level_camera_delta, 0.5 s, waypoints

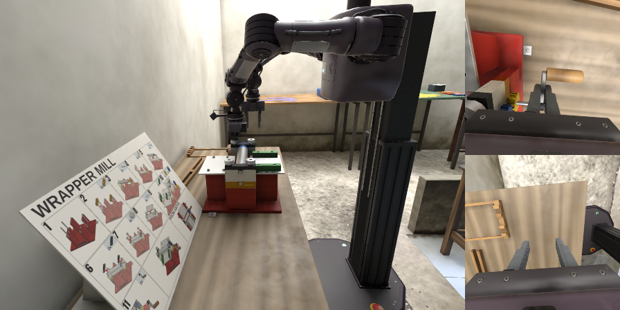R 91 288 1221, 0 100 0, 100 0 -8, 47. L 2 332 983, 0 100 -1, 8 1 100, 7. Base. Camera 440, -1 34 94, 100 4 0

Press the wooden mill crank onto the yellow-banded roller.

R499500499 L500502494500500500493 B500500500
